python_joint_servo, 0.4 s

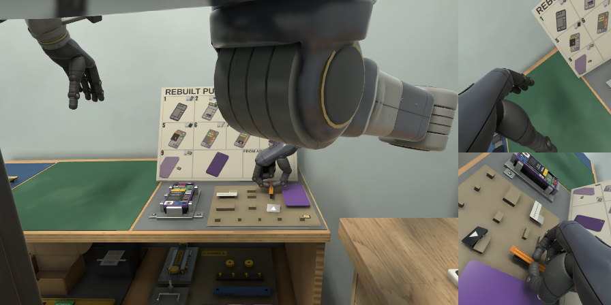R joints 45 75 -90 56 114 -74 -81, 556 -235 14, 0 -1 -100, 8 100 -1, 0, tips 17 36 106, 19 54 108, 7 44 65, -10 41 58, -21 40 52. L joints 52 99 -64 107 76 -91 53, 490 189 271, 0 0 -100, -100 0 0, 96, tips 15 12 123, 21 -106 124, 4 -106 125, -13 -107 122, -28 -104 102. Torso joints 580. Base. Camera -192 -174 362, 95 6 -31, 5 -100 -3
right.servo_j([0.783, 1.316, -1.566, 0.980, 1.991, -1.285, -1.420])
right.gripper.move(0.000)
right.move_thumb(0.017, 0.036, 0.106)
right.move_index(0.019, 0.054, 0.108)
right.move_middle(0.007, 0.044, 0.065)
right.move_ring(-0.010, 0.041, 0.058)
right.move_little(-0.021, 0.040, 0.052)
left.servo_j([0.914, 1.725, -1.117, 1.864, 1.319, -1.584, 0.931])
left.gripper.move(0.096)
left.move_thumb(0.015, 0.012, 0.123)
left.move_index(0.021, -0.106, 0.124)
left.move_middle(0.004, -0.106, 0.125)
left.move_ring(-0.013, -0.107, 0.122)
left.move_little(-0.028, -0.104, 0.102)
torso.move(0.580)
base.move(0.000, 0.000, 0.000)

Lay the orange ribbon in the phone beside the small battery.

right.servo_j([0.785, 1.348, -1.577, 0.992, 2.021, -1.289, -1.407])
right.move_thumb(0.018, 0.039, 0.104)
right.move_index(0.020, 0.051, 0.107)
right.move_middle(0.007, 0.044, 0.066)
right.move_ring(-0.010, 0.042, 0.058)
right.move_little(-0.021, 0.041, 0.053)
